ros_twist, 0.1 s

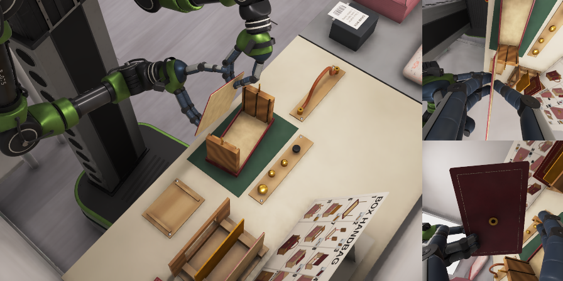R 367 30 1066, 99 -1 -11, -10 -52 -85, 126, tips 0 -83 140, 12 83 142, -12 82 142. L 397 94 1080, -19 -51 -84, 98 -7 -18, 0, tips 0 8 145, 12 -7 146, -12 -7 146. Base. Camera 771 -534 2039, -30 41 -86, 84 53 -4

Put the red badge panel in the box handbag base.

right_twist: {linear: {x: -0.096, y: 0.003, z: 0.006}, angular: {x: 0.00, y: 0.00, z: 0.00}}
right_gripper: {position: 0.126}
right_thumb: {thumb_x: 0.000, thumb_y: 0.000, thumb_z: 0.000}
right_index: {index_x: 0.000, index_y: 0.000, index_z: 0.000}
right_middle: {middle_x: 0.000, middle_y: 0.000, middle_z: 0.000}
left_twist: {linear: {x: 0.000, y: 0.000, z: 0.000}, angular: {x: 0.00, y: 0.00, z: 0.00}}
left_gripper: {position: 0.000}
left_thumb: {thumb_x: 0.000, thumb_y: 0.000, thumb_z: 0.000}
left_index: {index_x: 0.000, index_y: 0.000, index_z: 0.000}
left_middle: {middle_x: 0.000, middle_y: 0.000, middle_z: 0.000}
cmd_vel: {linear: {x: 0.000, y: 0.000}, angular: {z: 0.00}}
